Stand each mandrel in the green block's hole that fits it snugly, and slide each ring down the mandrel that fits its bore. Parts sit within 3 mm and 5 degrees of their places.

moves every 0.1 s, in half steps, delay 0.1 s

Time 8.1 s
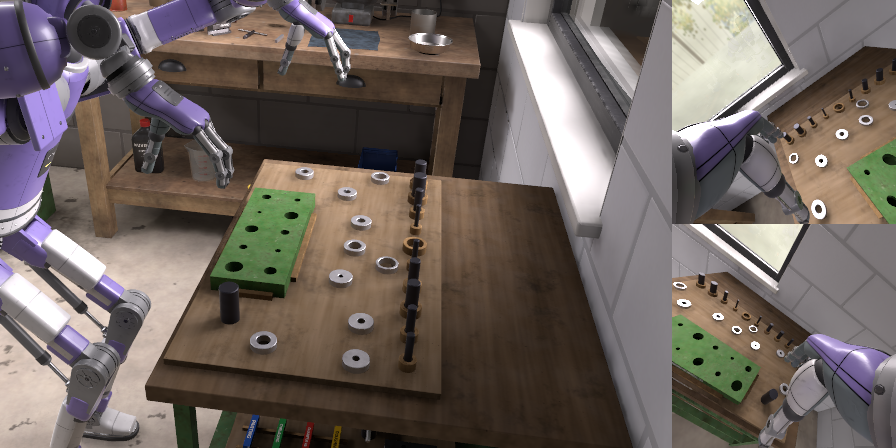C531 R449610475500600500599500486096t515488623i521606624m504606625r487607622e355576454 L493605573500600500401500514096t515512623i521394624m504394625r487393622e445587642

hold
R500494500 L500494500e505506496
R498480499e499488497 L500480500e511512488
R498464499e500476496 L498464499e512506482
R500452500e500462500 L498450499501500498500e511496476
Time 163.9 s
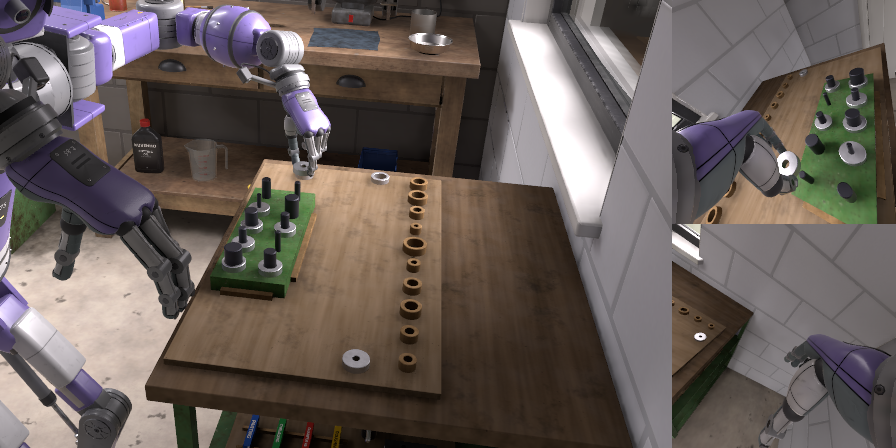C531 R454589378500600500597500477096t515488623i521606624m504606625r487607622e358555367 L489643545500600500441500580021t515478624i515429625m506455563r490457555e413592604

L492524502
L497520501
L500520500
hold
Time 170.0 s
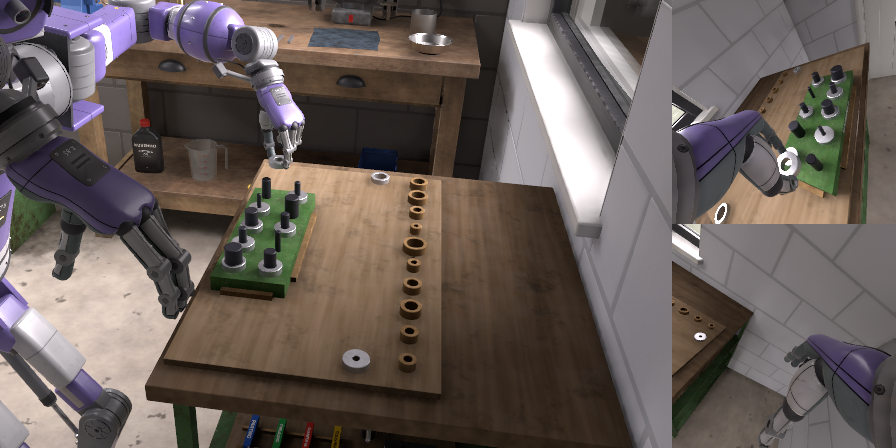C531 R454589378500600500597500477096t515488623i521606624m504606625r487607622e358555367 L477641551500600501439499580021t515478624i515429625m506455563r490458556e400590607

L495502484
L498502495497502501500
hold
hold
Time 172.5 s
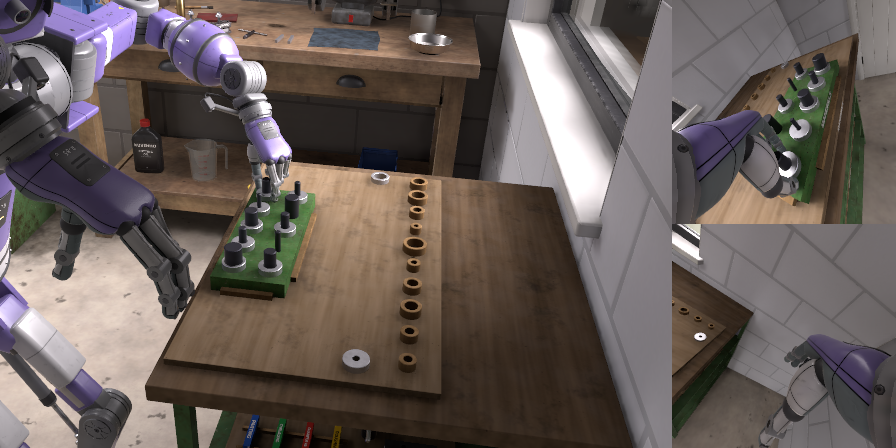C531 R454589378500600500597500477096t515488623i521606624m504606625r487607622e358555367 L473657547500600500440500580027t515482624i515425625m506455563r490458556e400590607

L503470502t500504500i500495500m500500506r500502507e492504502
L517454511500496500500m500500506r500502506e495506502
L536442522500492500500m500500506r500500505
L559452535499490502500r500500503
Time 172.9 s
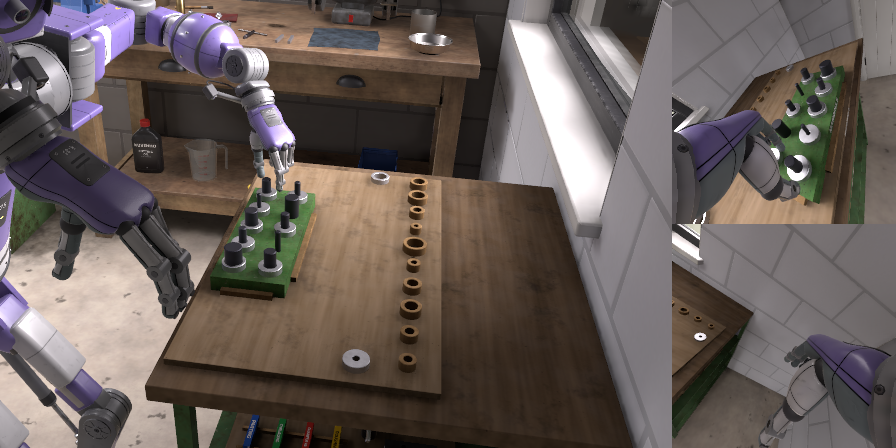C531 R454589378500600500597500477096t515488623i521606624m504606625r487607622e358555367 L475649549501600500439500579033t515486624i515420625m506456570r490460563e399591607

L578466545499488502500m500501503
L587484550500486500500r500500501
L588492551501484498500m500500501
L589500554503484499500
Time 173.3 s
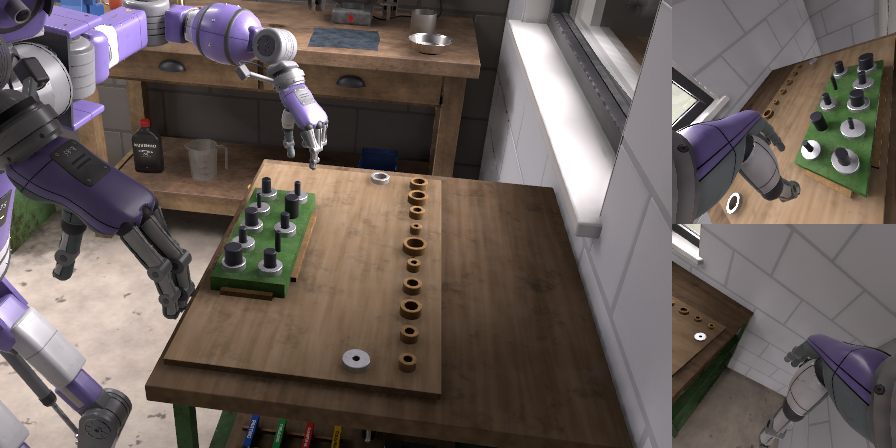C531 R454589378500600500597500477096t515488623i521606624m504606625r487607622e358555367 L494643560500600499430500572033t515486624i515420625m506457574r490460566e410592605

L587506553503486499500
L589512554501486498500
L587516553501484498500
L586522552501484498500
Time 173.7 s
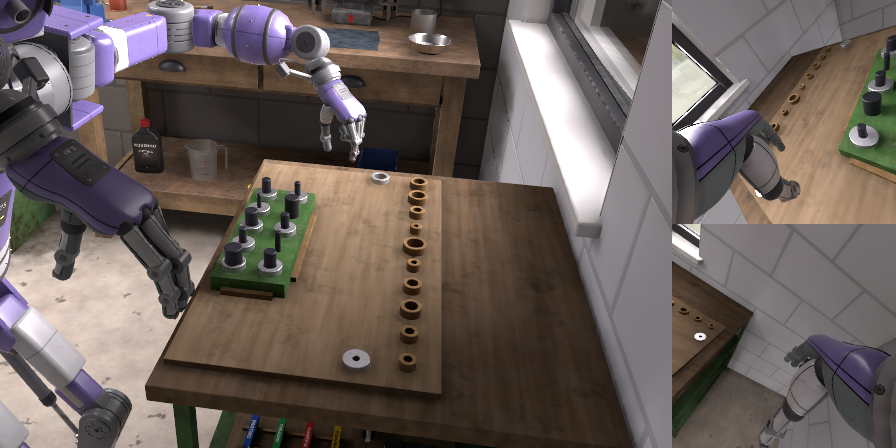C531 R454589378500600500597500477096t515488623i521606624m504606625r487607622e358555367 L511645570499600499424500565033t515486624i515420625m506456574r490460566e420593601

L582530550503486499500
L573538545503488499500
L564542538501488498500e558514457
L541538525
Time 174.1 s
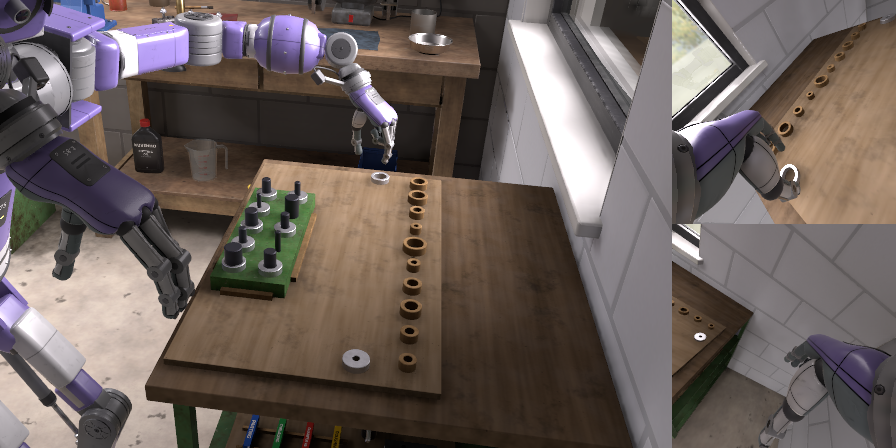C531 R454590378500600500597500477096t515488623i521606624m504606625r487607622e358555367 L529652581499600499417500556033t515486624i515420625m506456574r490460566e439597590

L518528512504496497500
L504516505
hold
hold
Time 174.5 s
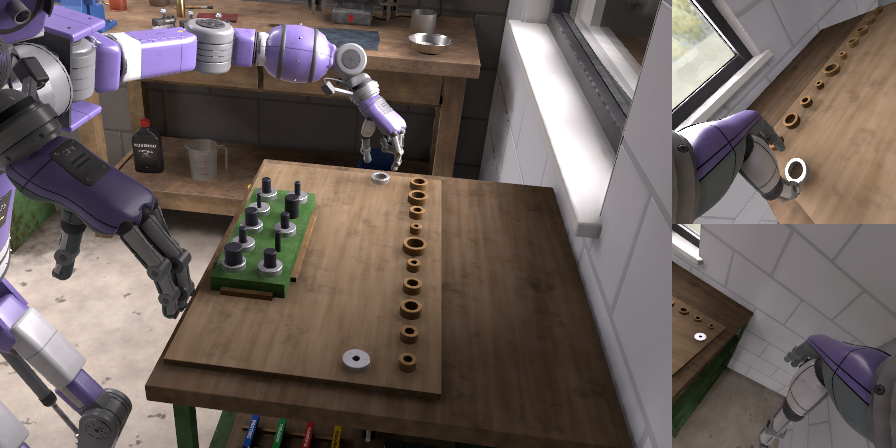C531 R454589378500600500597500477096t515488623i521606624m504606625r487607622e358555367 L532656583500600500416500555033t515486624i515420625m506456574r490460566e441599588

hold
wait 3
L502510501
L502520501t500497500i500503500
L501528498t500495500i500505500
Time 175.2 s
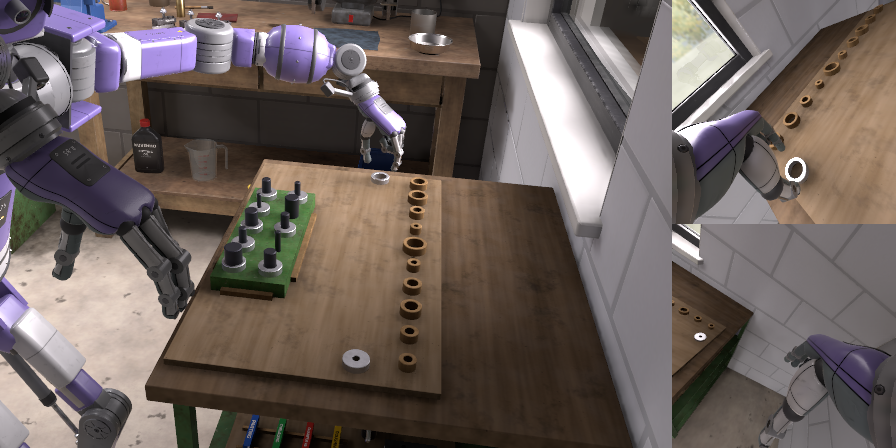C531 R454589378500600500597500477096t515488623i521606624m504606625r487607622e358555367 L532657583500600500416500555033t515486624i515420625m506456574r490460566e441599588

L500530500i500505500
L500528500t500496500i500505500
L500518500t500496500i500505500
L501510498i500505500
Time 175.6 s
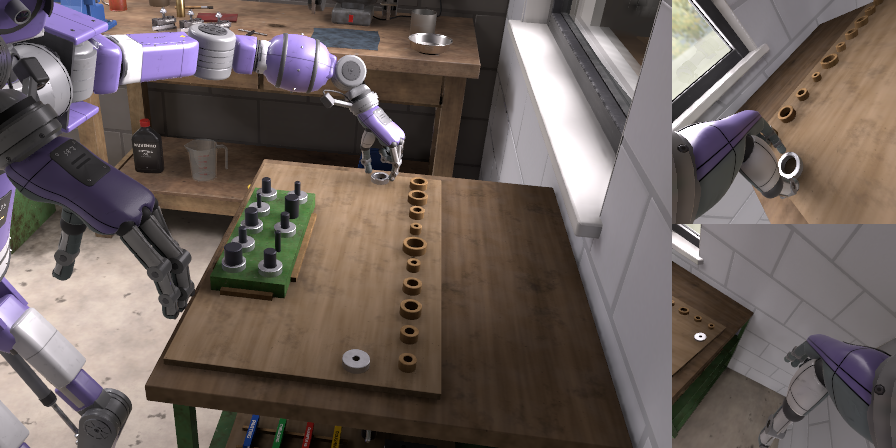C531 R454589378500600500597500477096t515488623i521606624m504606625r487607622e358555367 L532663583500600500416500555026t515482624i515425625m506456574r490460566e442601587

Lt500496500i500505500
Li500504499
Lt501490498i501510498m500500497r500500498
Lt501484497i502516496r500500497
Lt501483496i502516496m500500497
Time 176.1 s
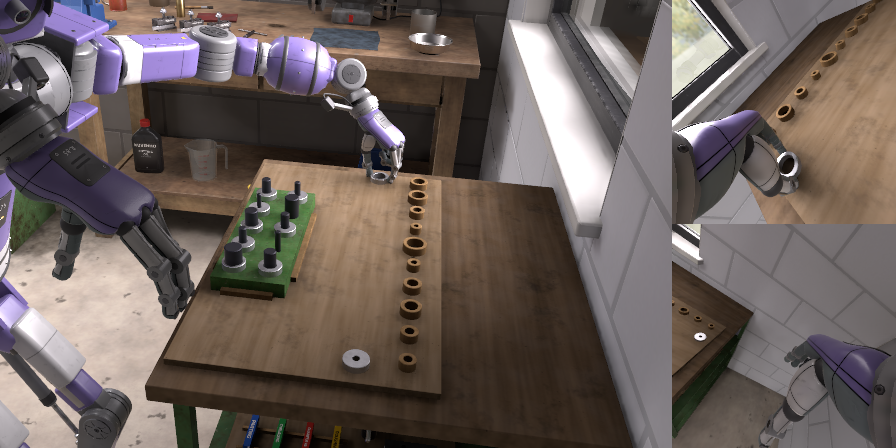C531 R454589378500600500597500477096t515488623i521606624m504606625r487607622e358555367 L532664583500600500416500555021t515479624i515429625m506456572r490460564e442602587

Lt501482496i502518496m500500497r500500497
L499498502m500500497r500500497
L500494500m500500497
L497486496m500500497r500500497
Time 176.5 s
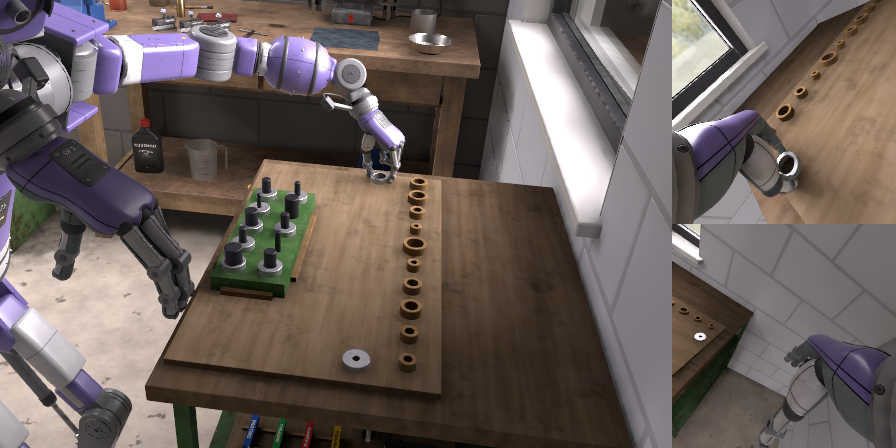C531 R454589378500600500597500477096t515488623i521606624m504606625r487607622e358555367 L532664583500600500416500555021t515479624i515429625m506456569r490460561e442602587

L492476489500502500500
L474466468500506500500t502482496m500500497r500499497
L456458444500510500500
L444456428500514500500m500500497
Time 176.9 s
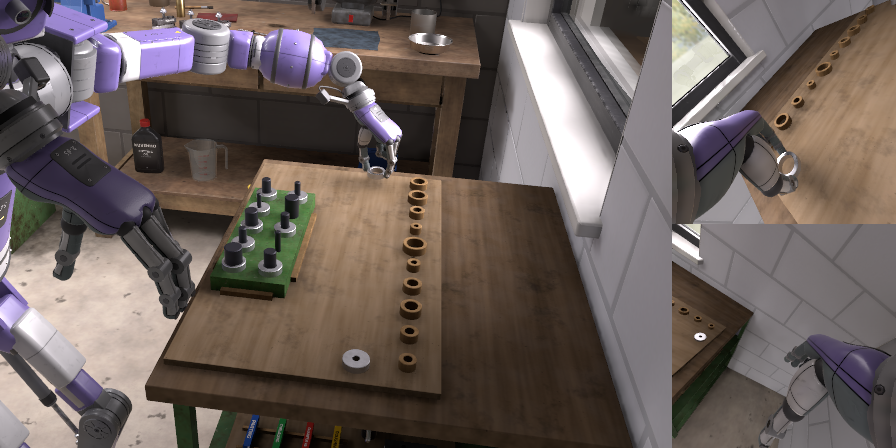C531 R454589378500600500597500477096t515488623i521606624m504606625r487607622e358555367 L527657576501600501419500558021t515479624i514430625m507456565r490459557e436598593

L439460420499516502500m500499498r500499499
L440464419499516502500
L438466418499516502500
L436468417497516501500t501482496m500499499r499499499
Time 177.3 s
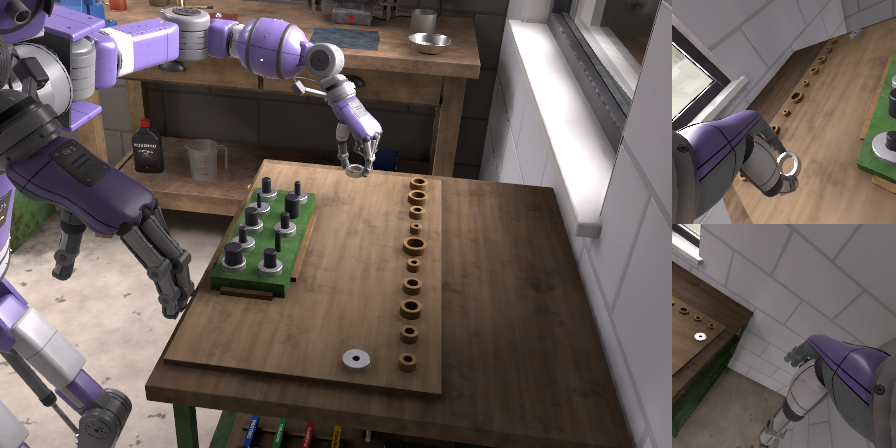C531 R454589378500600500597500477096t515488623i521606624m504606625r487607622e358555367 L515650561501600501425500566021t515479624i514430625m507455563r490458556e429596597

L436470417497516501500
L435472416499516502500
L438474418499516502500
L441480421499514502500
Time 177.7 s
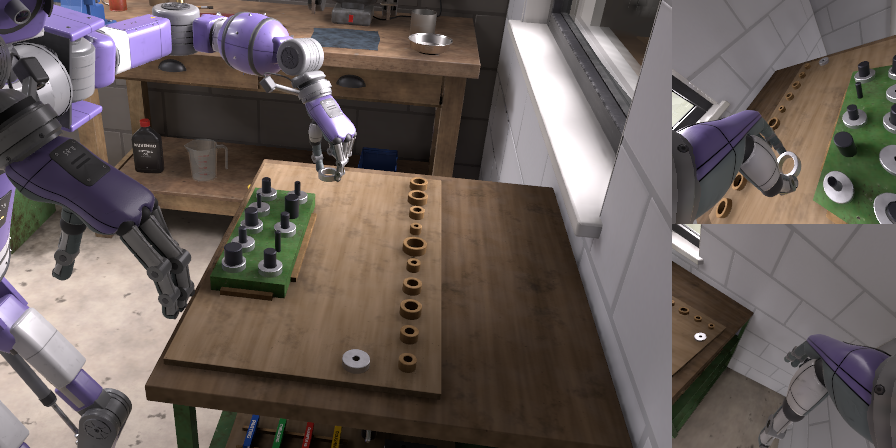C531 R454589378500600500597500477096t515488623i521606624m504606625r487607622e358555367 L501643543501600500433500574022t515479624i514430625m506454563r489457556e423594600

L446484429499514502500e503492499
L458492447499510502500e505494498
L476500469499506502500e504496500
L490504485
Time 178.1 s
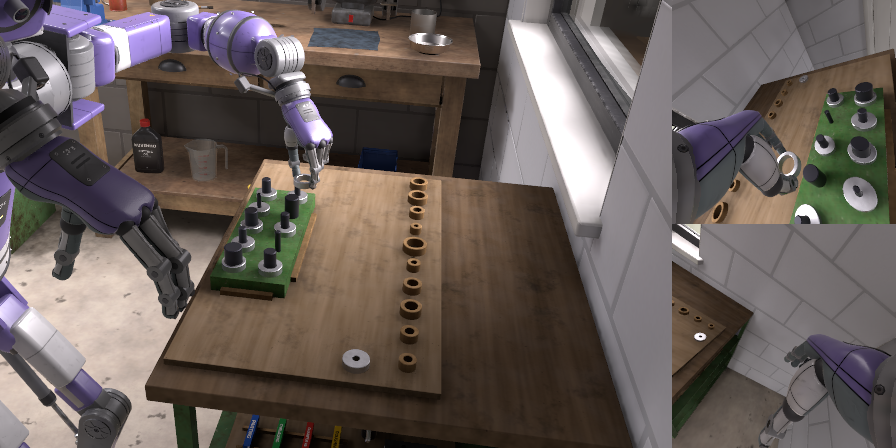C531 R454590378500600500597500477096t515488623i521606624m504606625r487607622e358555367 L491641530500600501440499580022t515479624i514430625m506454563r489457556e423593600

hold
hold
hold
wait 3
L486512504
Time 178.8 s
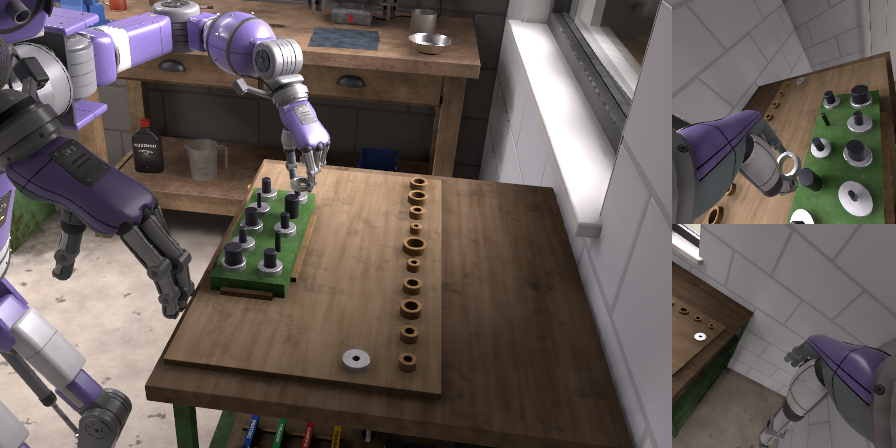C531 R454589378500600500597500477096t515488623i521606624m504606625r487607622e358555367 L490641529499600500440500580022t515479624i514430625m506454562r489457556e424593600

L473524508
L477526508
L489524503
L497522501
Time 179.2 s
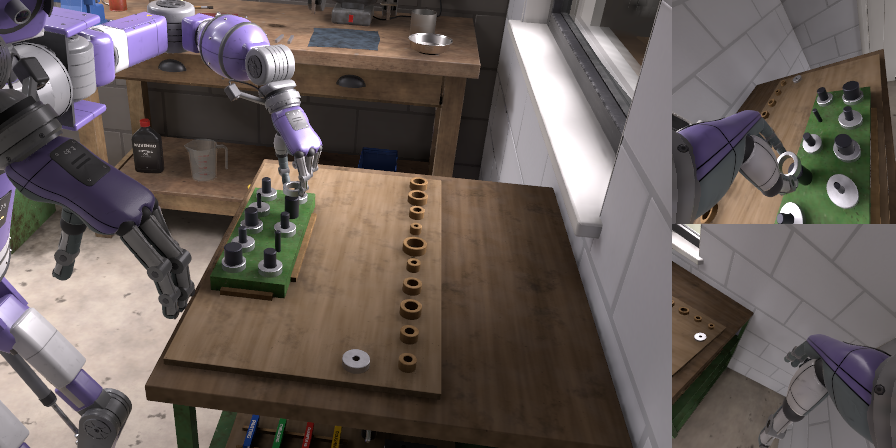C531 R454589378500600500597500477096t515488623i521606624m504606625r487607622e358555367 L486645530500600500440500580022t515479624i514430625m506454562r489457556e420593601

L498520499
L499512502
L500504500
L500500500
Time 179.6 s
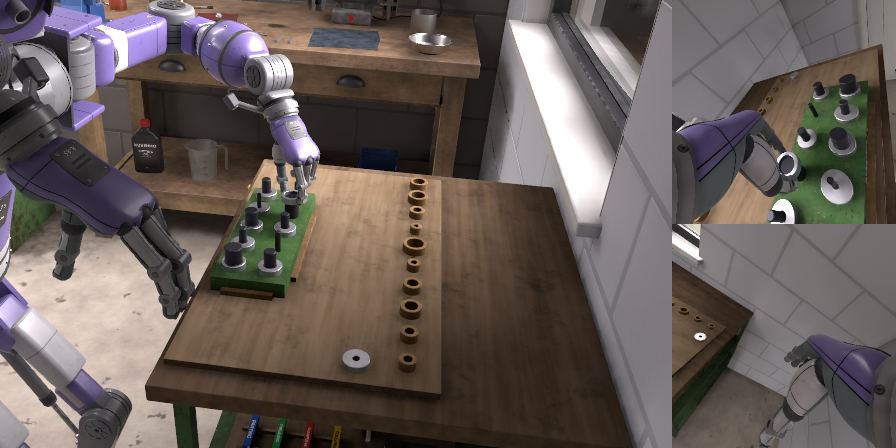C531 R454589378500600500597500477096t515488623i521606624m504606625r487607622e358555367 L486649530499600500440500580022t515479624i514430625m506454562r489457556e420594601

hold
L500502500
L500518500
L500532500t500487497i502513497
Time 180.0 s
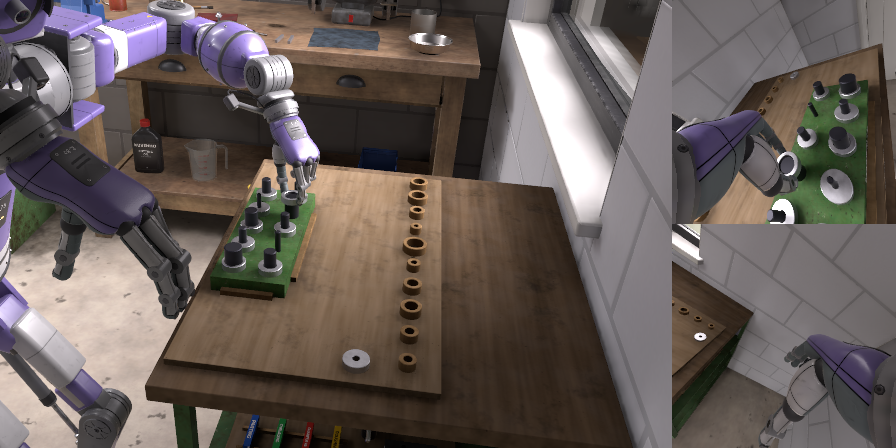C531 R454589378500600500597500477096t515488623i521606624m504606625r487607622e358555367 L486650530500600500440500580022t515479624i514430625m506454562r489457556e420594601

L500536500t500495499i501505499
L500532500t500501500i500499500
L500520500i500499500
L500508500t501502500i500498500
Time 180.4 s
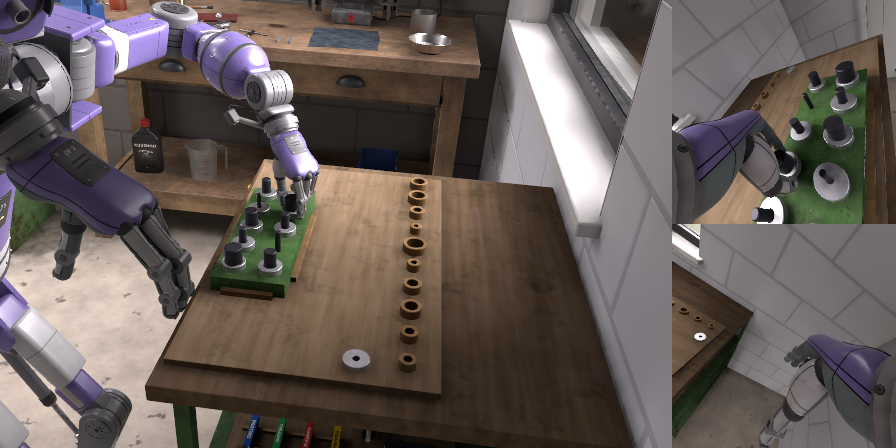C531 R454589378500600500597500477096t515488623i521606624m504606625r487607622e358555367 L486657530499600500440500580024t514480624i514428626m506454562r489457556e421595601

Lt500502500i500498500
L500498500t500506500i500493500m500501502r500501502
L500482500t500506500i500491500m500502506r500501505
L501460498t500504500i500494500m500502507r501503506
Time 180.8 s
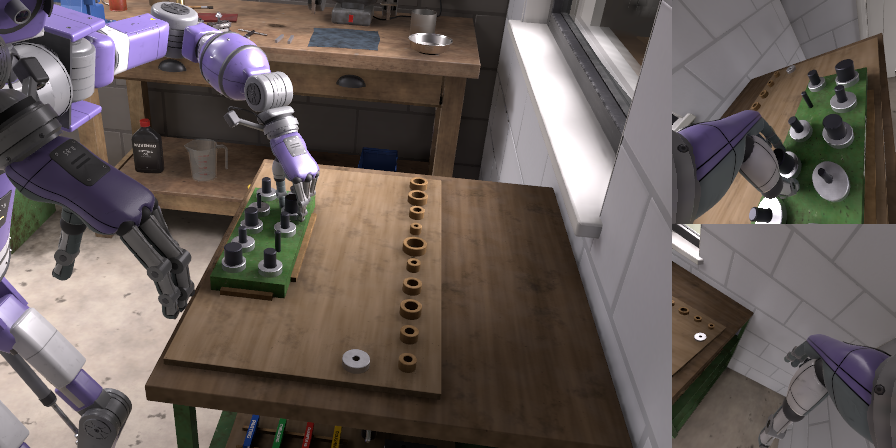C531 R454589378500600500597500477096t515488623i521606624m504606625r487607622e358555367 L486657530499600500440500580030t515484624i514423626m507455564r489458557e421595601

L504432489m500501507r501502506
L508414473i500501500m500500506r500501505
L516414447r500500504
L522430423
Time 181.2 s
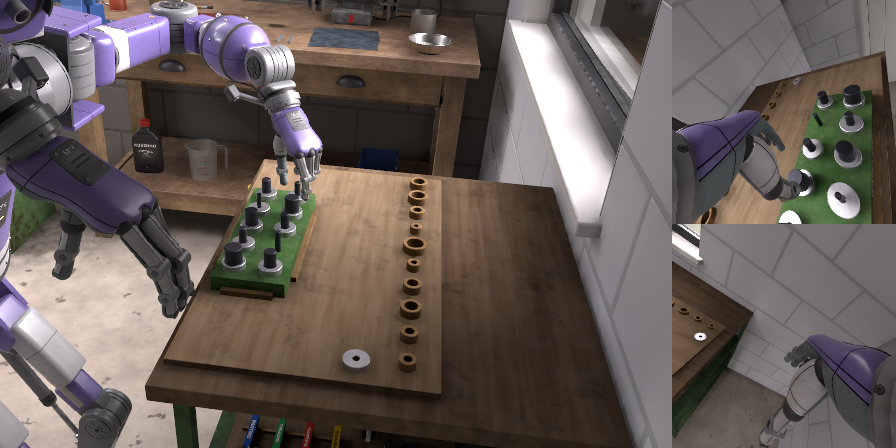C531 R454589378500600500597500477096t515488623i521606624m504606625r487607622e358555367 L487641526500600500440500580034t515487624i514420626m507457572r490460564e422593600

L528454404m500500501e585488449
L530476396e586484440
L531494394
L531508394
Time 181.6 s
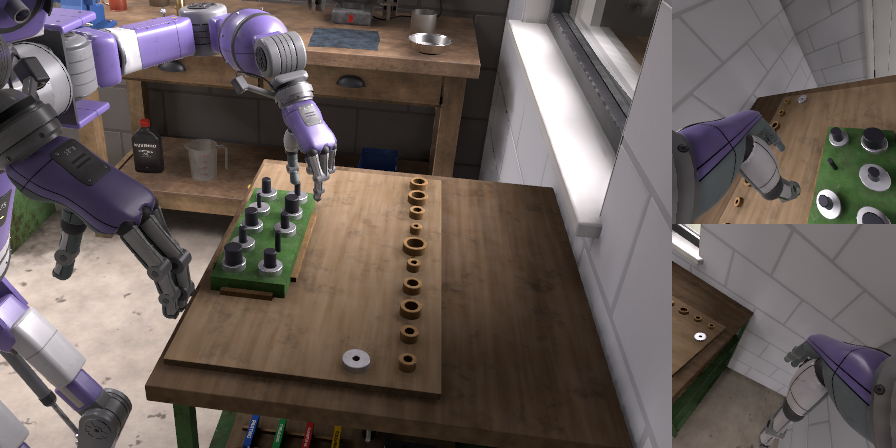C531 R454589378500600500597500477096t515488623i521606624m504606625r487607622e358555367 L493632505499600500440499580033t515487624i515420626m506457574r490460566e439591590

L531518394
L532522392499500497500
L531530394e557508413
L530534396e550508409
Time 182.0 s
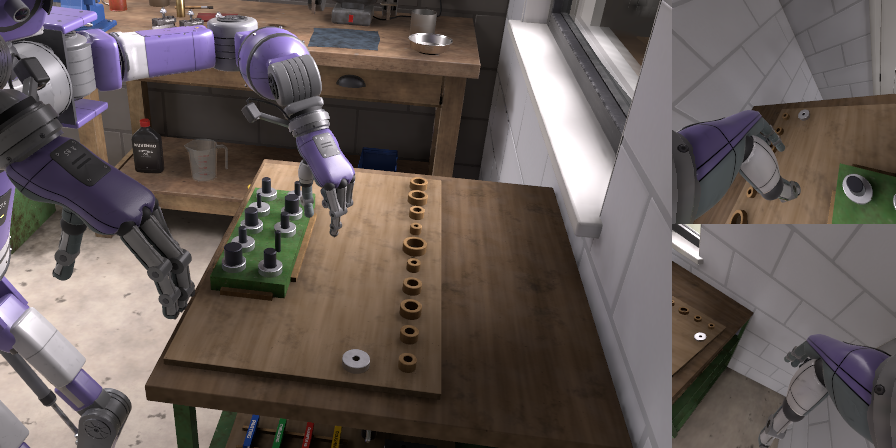C531 R454589378500600500597500477096t515488623i521606624m504606625r487607622e358555367 L500636481499600501440499580033t515487624i515420626m506457574r490460566e456592572

L530536396e543514405
L530540396e535520403
L531544398e527522401
L530546405e519526399
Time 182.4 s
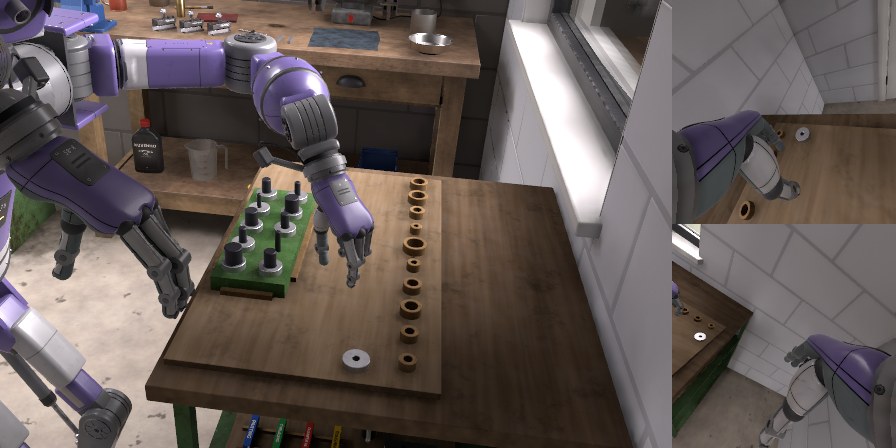C531 R454589378500600500597500477096t515488623i521606624m504606625r487607622e358555367 L507644459499600501440499580033t515487624i515420626m506457574r490460566e465594551

L526548407e512528399
L526548416e505526409
L520540440
L511528467
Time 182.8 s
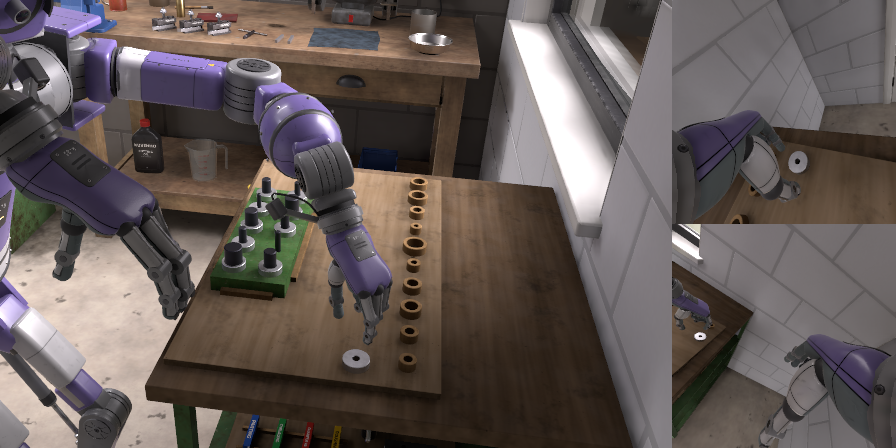C531 R454590377500600500597500477096t515488623i521606624m504606625r487607622e358555367 L512654438499600501440499580033t515487624i515420626m506457574r490460566e468601526

L507514488
hold
hold
hold
hold
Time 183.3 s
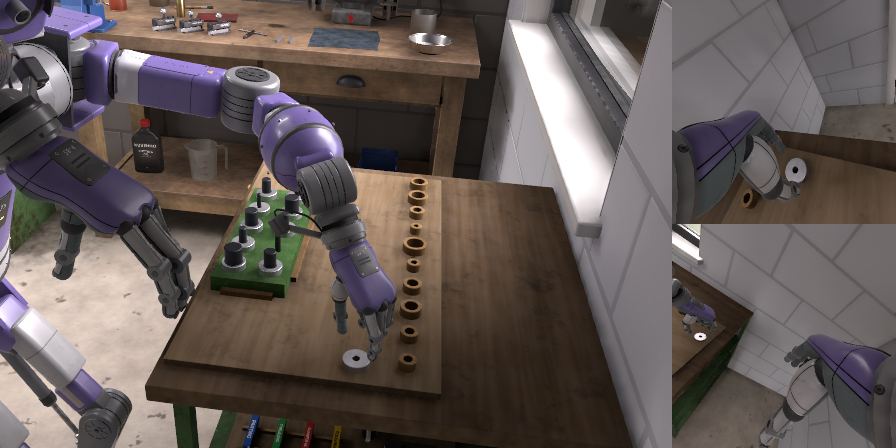C531 R454589378500600500597500477096t515488623i521606624m504606625r487607622e358555367 L513656437500600500440500580033t515487624i515420626m506457574r490460566e468602524

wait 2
L500510500
L500520500t500497500i500503500
L500530500t500495500i500505500
L500534500i500505500
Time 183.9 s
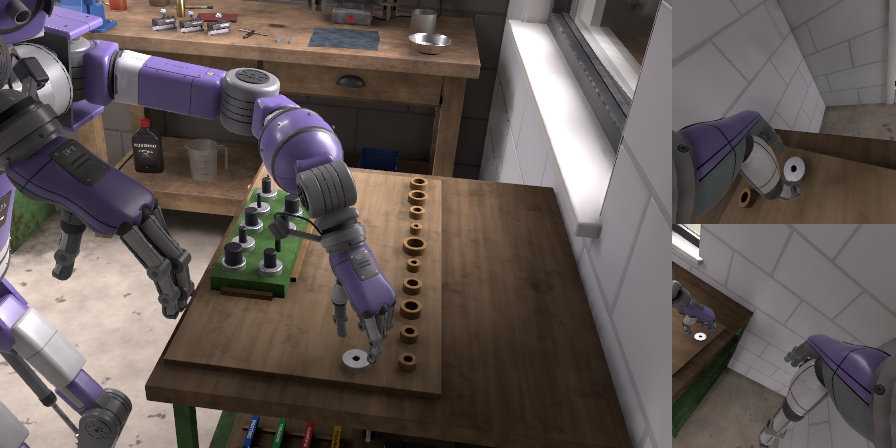C531 R454589378500600500597500477096t515488623i521606624m504606625r487607622e358555367 L513658437500600500440500580033t515486624i515421626m506457574r490460566e468603524

L500528500t500496500i500506500
L500518500t500496500i500506500
L500510500t500496500i500506500
Lt500496500i500507500
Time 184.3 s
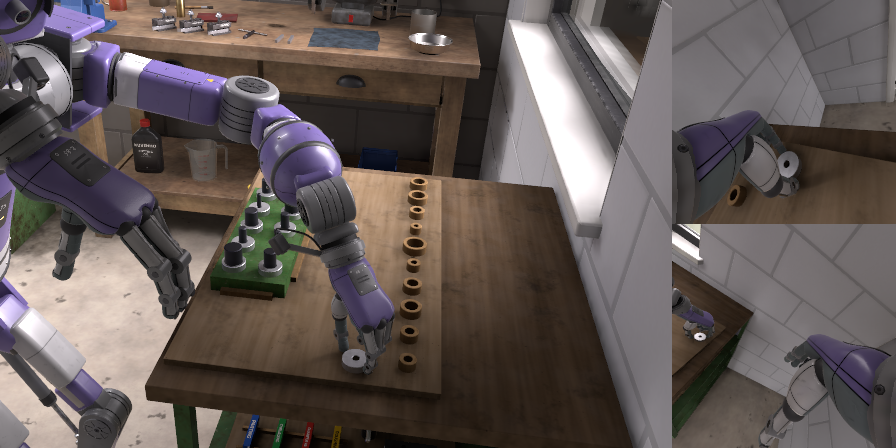C531 R454589378500600500597500477096t515488623i521606624m504606625r487607622e358555367 L513664437500600500440500580023t515481624i515428626m507457574r490460566e467606523

Lt501498500i501505499
Lt501491498i502511497m500500498r500500498
Lt502485496i503517495m500500497r500500497
Lt501483496i502518495m500500497
Lt501483496m500500497r500500497
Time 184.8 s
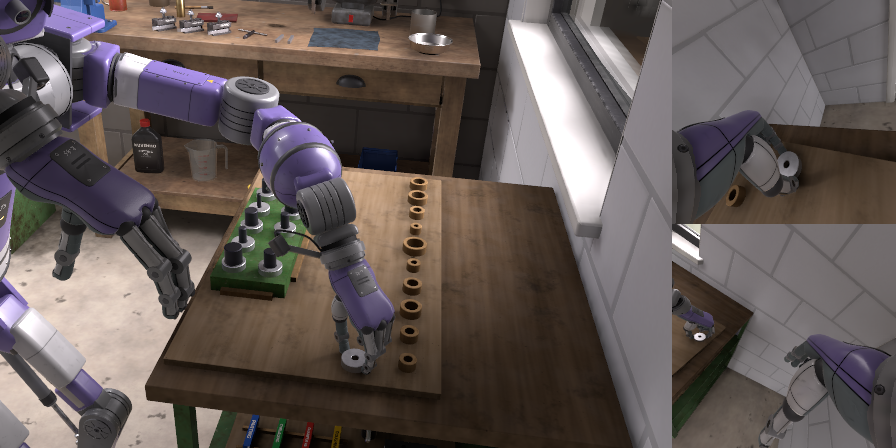C531 R454589378500600500597500477096t515488623i521606624m504606625r487607622e358555367 L513664437500600500440500580021t515479624i515430625m507457572r490460564e467606523

L500498500m500500497r500500497
L499494502m500500497
L498486503m500500497r500500497
L496476511
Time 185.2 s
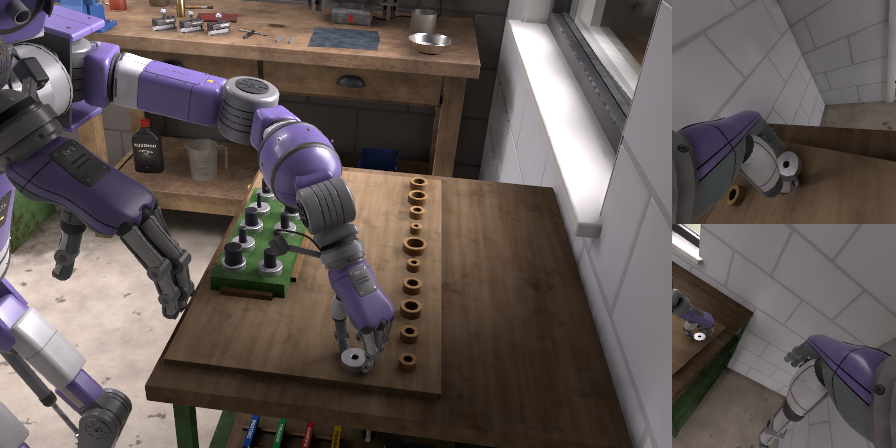C531 R454589378500600500597500477096t515488623i521606624m504606625r487607622e358556367 L513664437500600500440500580021t515479624i514430625m507457568r490460560e467606524

L484464537m500500497r500499497e504474550
L470456566
L461458583
L457460590m500499498r500499499
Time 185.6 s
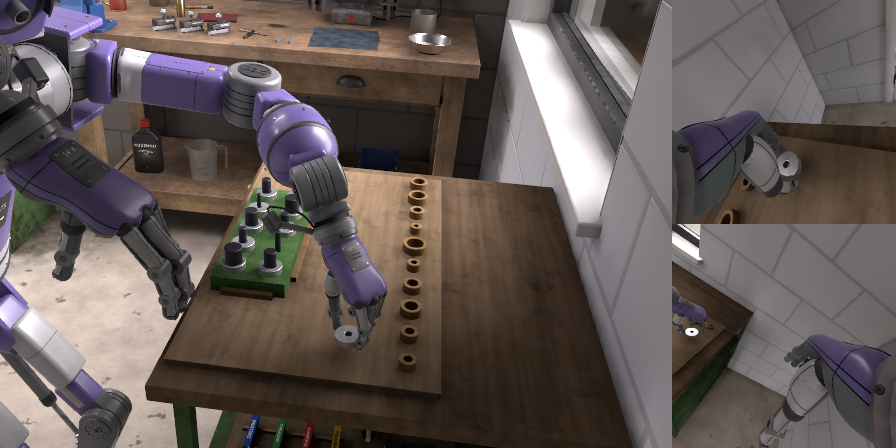C531 R454589377500600500597500477096t515488623i521606624m504606625r487607622e358556367 L510657445501600500440500580021t515479624i514430625m507456565r490459557e468601534

L455462594
L455466594e472474601
L456470592m500499499r500499499
L454470596
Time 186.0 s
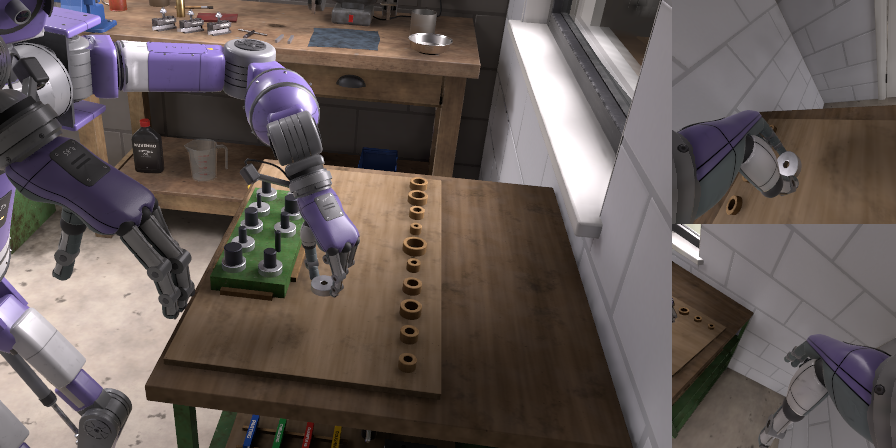C531 R454589378500600500597500477096t515488623i521606624m504606625r487607622e358556367 L500649464501600500440501580021t515479624i514430625m507456563r490458556e464597556

L453472597
L454474596
L458478589
L463484580
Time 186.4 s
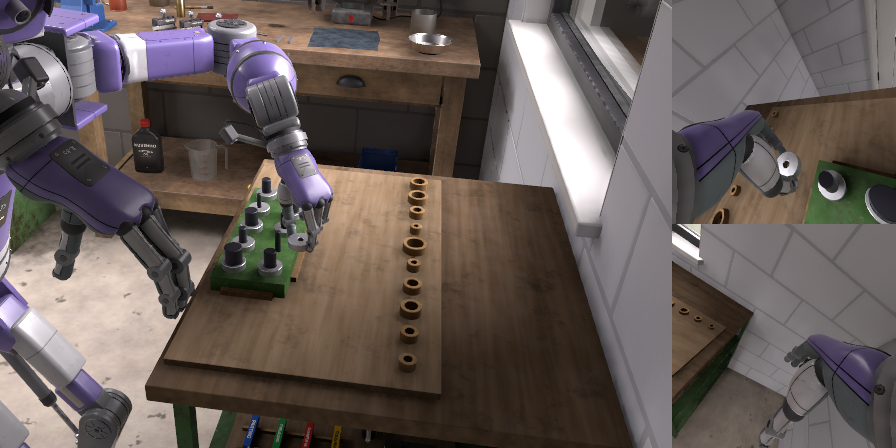C531 R454589378500600500597500477096t515488623i521606624m504606625r487607622e358556367 L490643485501600500440501580021t515479624i514430625m507455563r490457556e453594576

L471492561
L483500534
L491502516
hold
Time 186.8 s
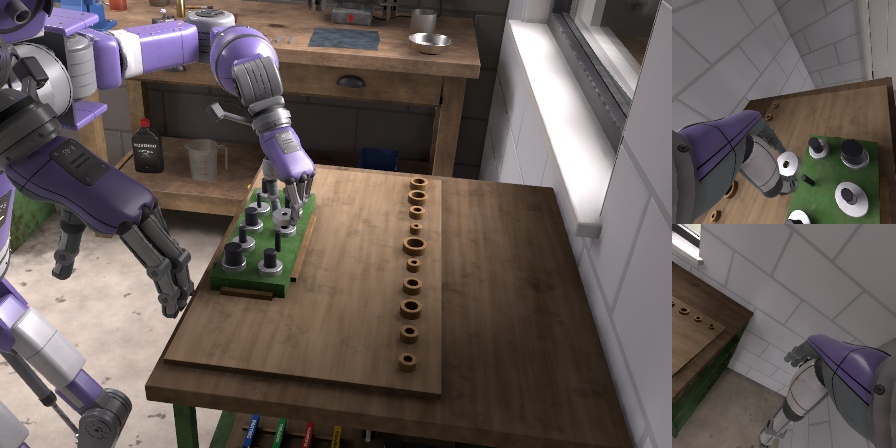C531 R454589378500600500597500477096t515488623i521606624m504606625r487607622e358556367 L484641498501600500440500580021t515479624i514430625m507455563r490457556e442594588

hold
hold
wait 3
L492514502
L486526504
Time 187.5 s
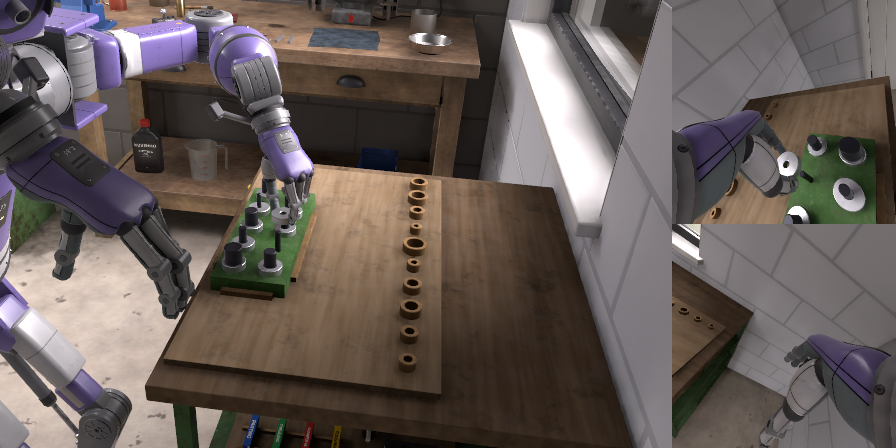C531 R454589378500600500597500477096t515488623i521606624m504606625r487607622e358555367 L484641499500600500440500580021t515479624i514430625m507455563r490457556e442594588

L489528503t500483497
L493524501
L498520499
L500520500e500498500
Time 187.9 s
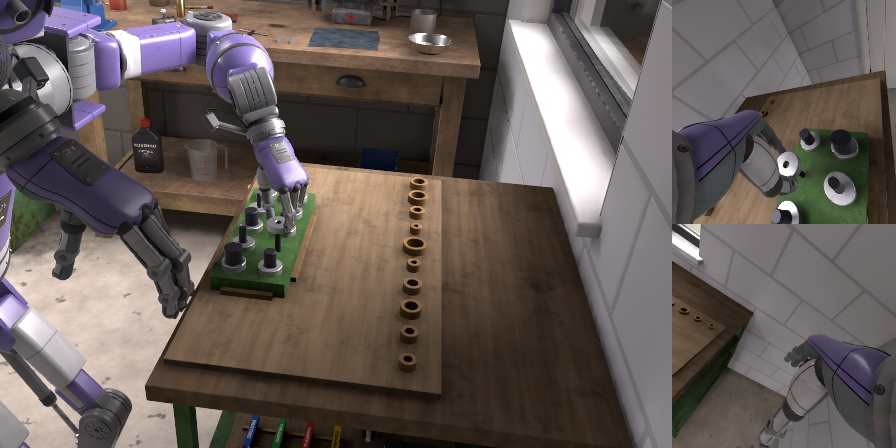C531 R454589378500600500597500477096t515488623i521606624m504606625r487607622e358555367 L481646499500600500440500580022t514479624i514430625m507455563r490457556e441596589

L500514500
hold
hold
hold
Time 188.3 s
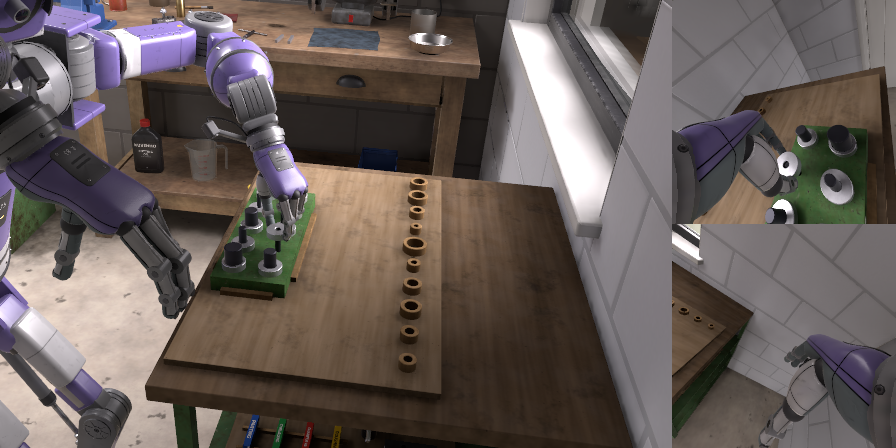C531 R454589378500600500597500477096t515488623i521606624m504606625r487607622e358555367 L481649499500600500440500580022t514479624i514430625m507455563r490457556e441595589

L500516500
L500534500t501487497i502513497
L500538500t500496499i501505499
L500530500t500501500i500499500
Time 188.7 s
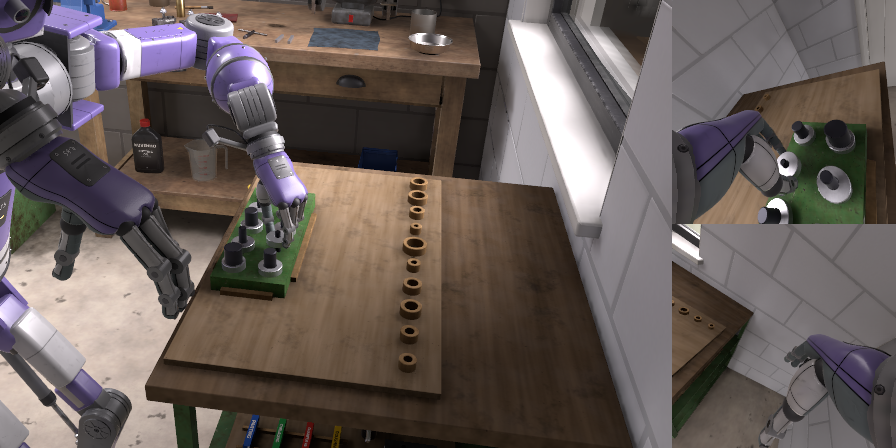C531 R454589378500600500597500477096t515488623i521606624m504606625r487607622e358555367 L481655499500600500440500580022t514480624i514430625m507455563r490457556e441597588

L500518500t500501500
L500510500t500501500i500498500
Lt500502500i500498500
L500500500t500505500i500493500m500501502r500501502
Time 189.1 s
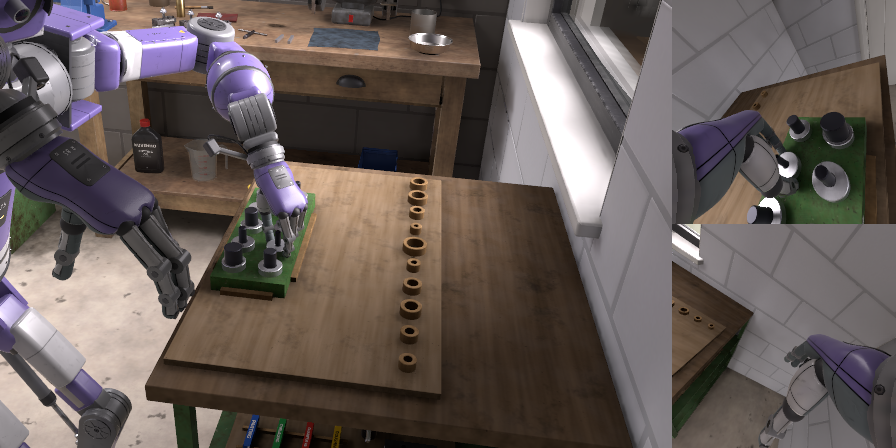C531 R454589378500600500597500477096t515488623i521606624m504606625r487607622e358555367 L481657499500600500440500580025t514481624i514429625m507455563r490457556e441598588

L500486500t501507500i500490500m500501505r500501505
L503468504t501505500i501490500m500501506r500501506
L514444512t501501500i501496500m500500506r500501506
L528428524i501500500m500500506r500501505
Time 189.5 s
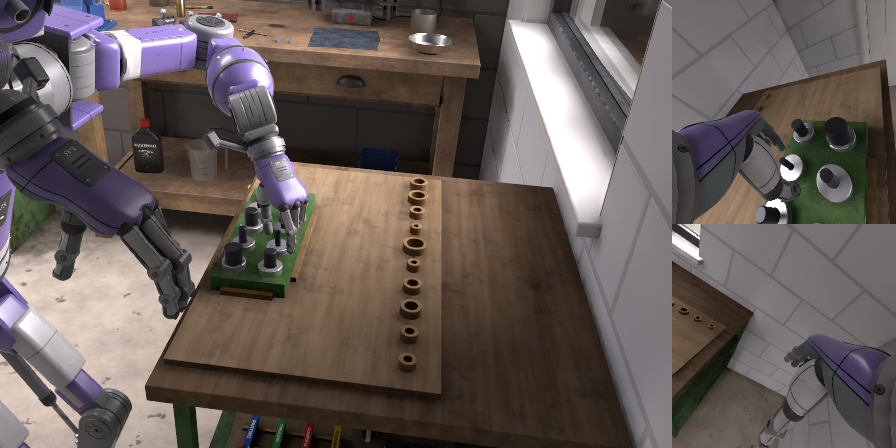C531 R454589378500600500597500477096t515488623i521606624m504606625r487607622e358555367 L482653500500600500440500580035t515487624i515419625m507456568r490459561e441597589

L540420536i500502500m499500505r500501504
L547418542t500503500i500498500
L551422544t500504500i500496500
L554422546
